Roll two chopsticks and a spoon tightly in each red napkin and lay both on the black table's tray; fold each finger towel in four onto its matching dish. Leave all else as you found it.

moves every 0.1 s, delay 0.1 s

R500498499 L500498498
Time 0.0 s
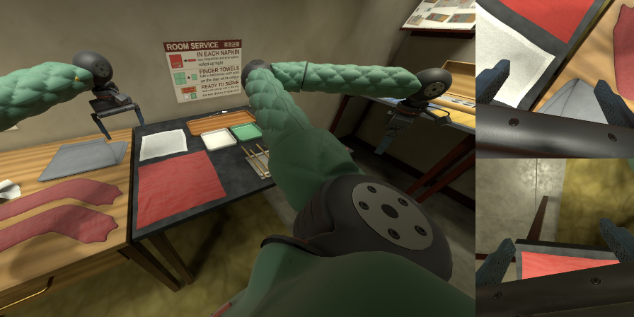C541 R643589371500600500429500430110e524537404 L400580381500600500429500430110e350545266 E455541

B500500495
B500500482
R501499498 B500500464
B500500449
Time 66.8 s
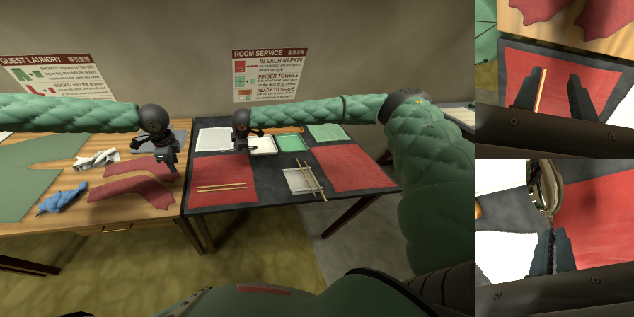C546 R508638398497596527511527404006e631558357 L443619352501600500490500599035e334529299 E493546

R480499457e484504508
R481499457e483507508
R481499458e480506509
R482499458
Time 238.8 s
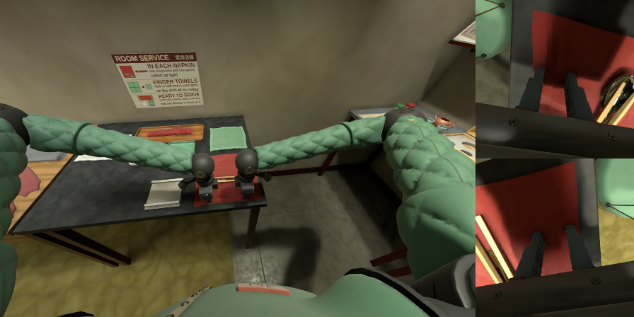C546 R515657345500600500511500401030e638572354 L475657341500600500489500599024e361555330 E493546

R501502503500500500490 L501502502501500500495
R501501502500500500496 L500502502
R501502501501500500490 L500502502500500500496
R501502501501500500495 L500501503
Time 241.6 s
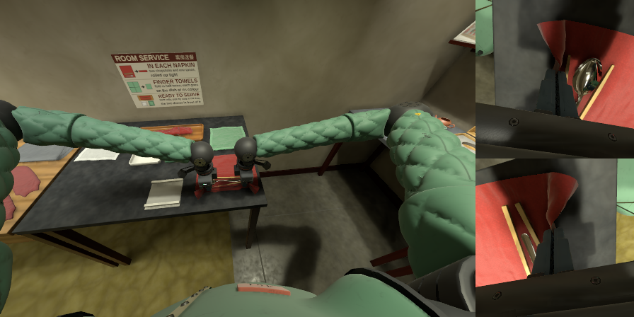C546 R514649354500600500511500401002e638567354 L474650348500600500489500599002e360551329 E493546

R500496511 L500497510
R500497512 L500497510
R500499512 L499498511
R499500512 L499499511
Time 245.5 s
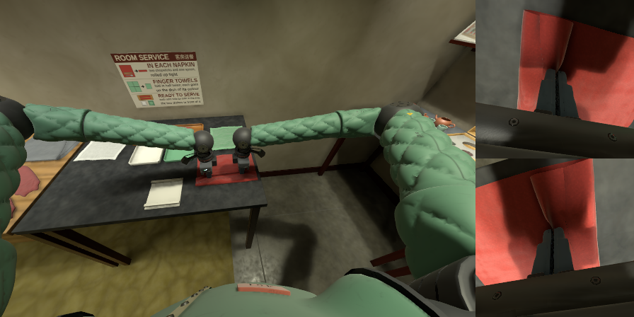C546 R512654375499600500511500401002e634568356 L472653367500600500489500599002e363551331 E493546

hold
R501500499
hold
hold
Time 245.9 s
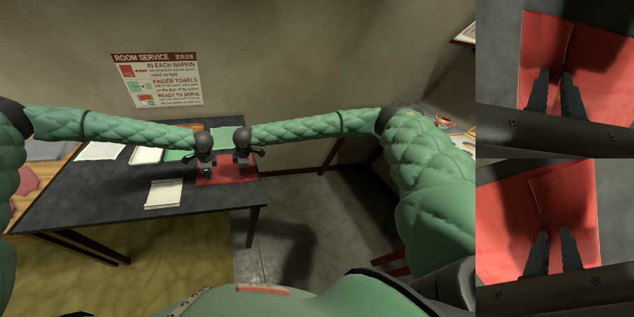C546 R512654375500600500511500401016e634568356 L472653367500600500489500599016e363551331 E493546

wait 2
R501496499 L501495500
R501491500500500500505 L501491501500500500504
R501484502 L501485503
R500481505500500499507 L500482505500500501507
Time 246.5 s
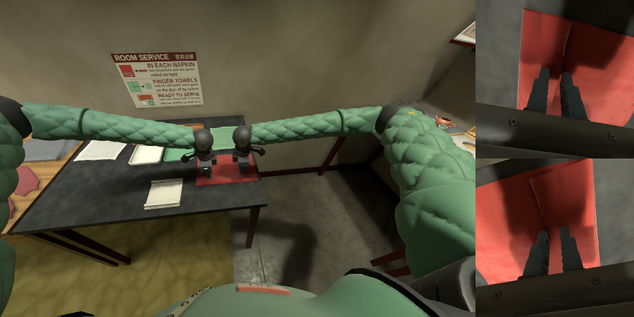C546 R512652375500600500511500401016e634567356 L472651368500600500489500599017e363550331 E493546

R499482512e490490507 L499482514
R498485519500500500510e488489508 L499487523500500500503
R498490524 L498492528500500500500e503496502
R498493526 L497495529
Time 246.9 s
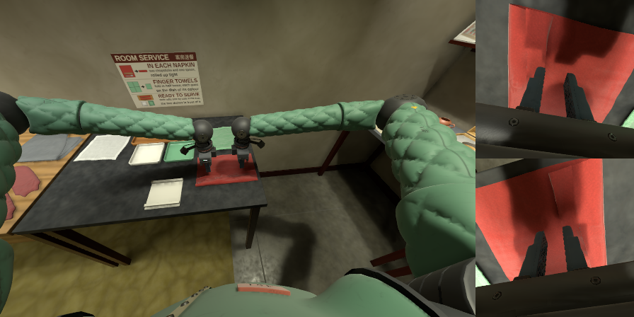C546 R511645381500600500511500401026e633563358 L471645375500600500489500599026e363547331 E493546

R498498527 L497499530
R498503527 L498504529
R498508526 L498507528
R498509525 L498509527e508508506
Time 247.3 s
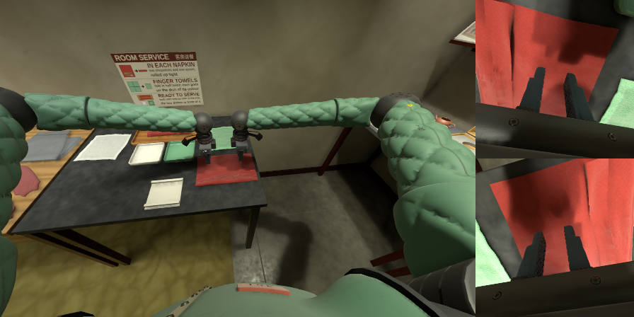C546 R510645393500600500511500401026e630562359 L470645387500600500489500599026e366547333 E493546

R498509523 L498509524
R499508520 L499507521
R499506515 L499505516
R499504510 L500503511
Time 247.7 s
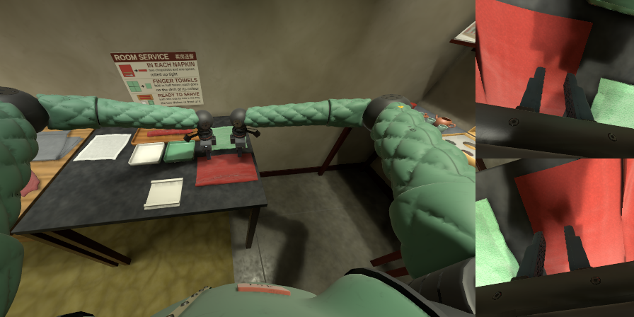C546 R509649402500600500511500401026e626564361 L469649397500600499489501599026e370549336 E493546

R500501505 L500502506
R501500501e489499505
hold
hold
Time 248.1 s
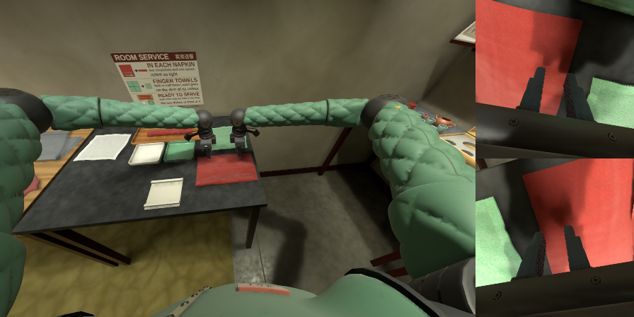C546 R508649404500600500511500401026e625565361 L468650400500600500489500599026e371550336 E493546

hold
hold
R501506500 L502506499
R501513501 L502512499
R502517501 L501516500
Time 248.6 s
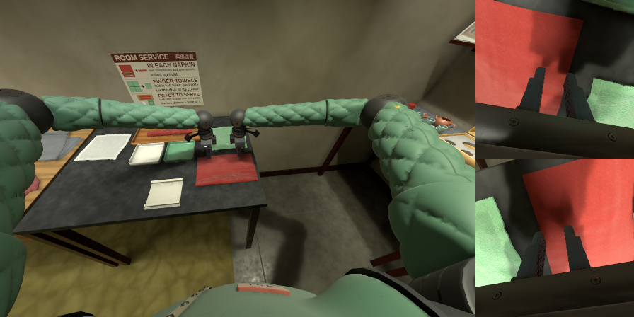C546 R508651404500600500511500401026e625565361 L469651400500600500489500599026e371551337 E493546

R502515501 L501514500
R501509500 L501509499
L501503499e500502500
L501499499501500500500
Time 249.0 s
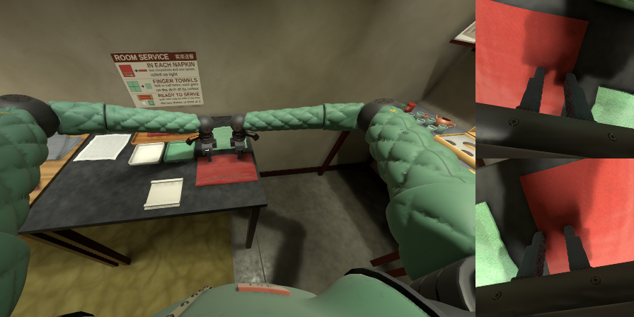C546 R508656405500600500511500401026e624568361 L469656399500600500489500599026e372554337 E493546

L501499499
hold
hold
R501501500 L501500500
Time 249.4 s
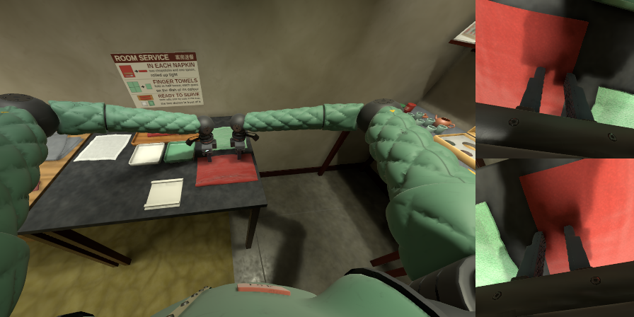C546 R508657405500600500511500401026e624568361 L469657400500600501489499599026e372554337 E493546

R501502499 L501502500
R501503499 L501502499
L501502499
R501503499 L501503499
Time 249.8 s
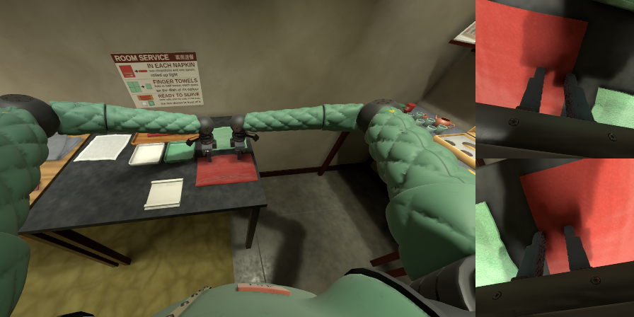C546 R508657405500600500511500401026e624569361 L469657400500600501489499599026e372554337 E493546

hold
hold
R501502499500500500494 L501502499500500500494
R502502498 L501502498
R502503497500500500490 L501502497500500500490
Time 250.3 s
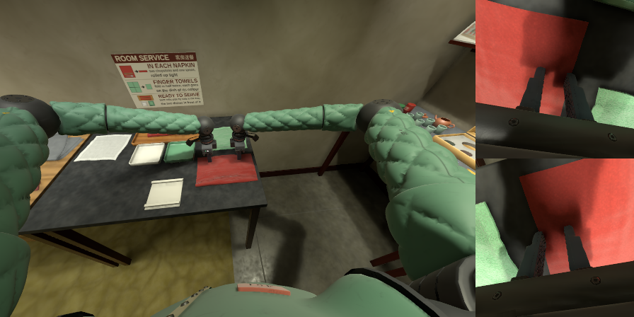C546 R508657405500600500511500401026e623569362 L468657400500600500489500599026e372554338 E493546

R502502496500500500490 L502502496
R501502496500500500496 L502502496500500500496
R501502496 L501502496
R502502496499500500497 L501502496500500500497
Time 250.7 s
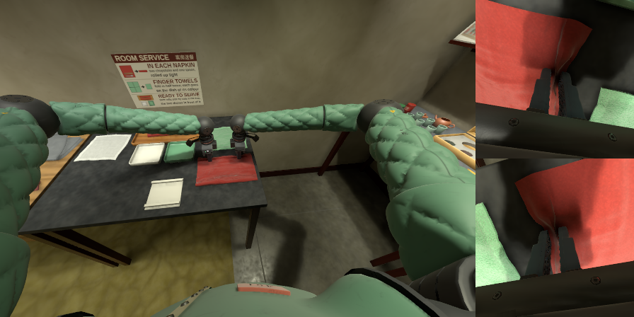C546 R508657404500600501511501401012e624569361 L469657399500600500489500599012e371554337 E493546

R502502496 L501502496
R502502497500499500497 L501502496500500500497
R501502497 L501502496
R501503496500500500500 L501502496
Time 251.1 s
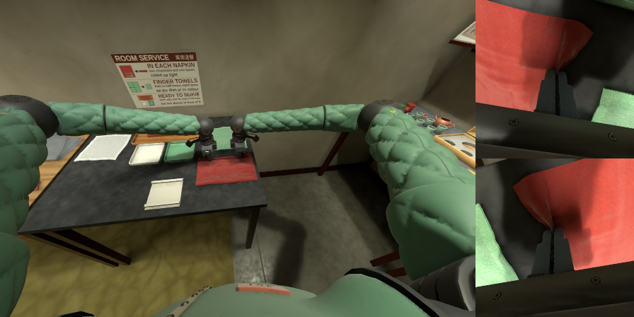C546 R508657403500600500512500401002e624569361 L469657398500600501489499599002e371554337 E493546

R502502496 L501502496
R502502496 L501502496
hold
L501502497
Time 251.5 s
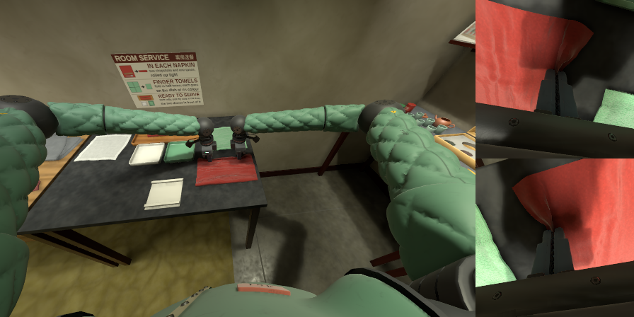C546 R509657402500600500511500401002e625569361 L469657397500600501489499599002e371554337 E493546

R501503499
hold
hold
R501500498 L501500498
R501497497 L501496497499500501500
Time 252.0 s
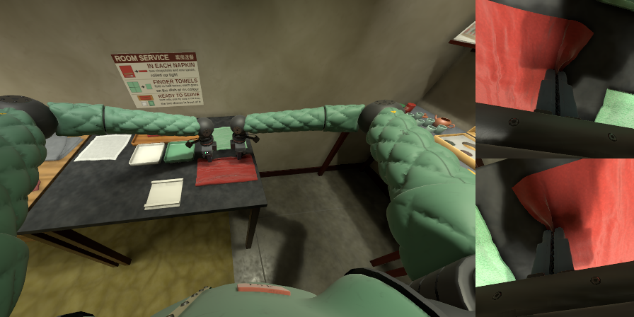C546 R509657402500600500511500401002e625569361 L469657397500600501489499599002e370554337 E493546

R501492496 L501491496
R502487494 L502486494
R502484489500500501500 L502484490
R503485486 L502484487
